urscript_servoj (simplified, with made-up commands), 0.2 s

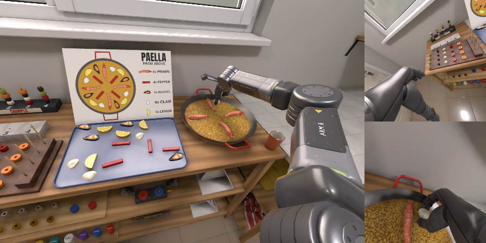R joints 115 71 -121 66 64 -53 61, 552 -676 43, 5 -7 -100, 60 -80 9, 24, tips 16 26 125, 24 63 126, 6 66 126, -11 43 56, -22 42 50. L joints 76 76 -27 112 80 -98 28, 444 399 241, 0 0 -100, -100 0 0, 96, tips 15 12 123, 21 -106 124, 4 -106 125, -13 -107 122, -28 -104 102. Torso joints 188. Base. Head -39 34. Camera 140 -56 480, 56 -52 -65, -62 -78 10
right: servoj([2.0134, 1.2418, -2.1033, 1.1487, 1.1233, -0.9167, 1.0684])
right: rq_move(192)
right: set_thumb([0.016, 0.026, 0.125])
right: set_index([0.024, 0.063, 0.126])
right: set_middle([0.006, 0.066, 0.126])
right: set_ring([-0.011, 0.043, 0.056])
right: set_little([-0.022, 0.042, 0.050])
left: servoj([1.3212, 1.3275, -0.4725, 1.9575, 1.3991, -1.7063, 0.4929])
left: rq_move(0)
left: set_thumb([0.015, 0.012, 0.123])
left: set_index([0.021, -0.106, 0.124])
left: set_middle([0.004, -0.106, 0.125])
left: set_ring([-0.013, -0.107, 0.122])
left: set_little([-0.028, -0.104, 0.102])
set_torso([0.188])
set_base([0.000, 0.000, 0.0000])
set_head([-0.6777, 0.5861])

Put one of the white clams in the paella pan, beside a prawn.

right: servoj([2.0125, 1.2454, -2.1031, 1.1568, 1.1183, -0.9178, 1.0745])
right: rq_move(186)
right: set_thumb([0.015, 0.024, 0.125])
right: set_index([0.024, 0.065, 0.126])
right: set_middle([0.006, 0.067, 0.126])
right: set_ring([-0.010, 0.042, 0.056])
right: set_little([-0.022, 0.042, 0.051])
set_base([0.000, 0.000, -0.0001])
set_head([-0.6748, 0.5859])
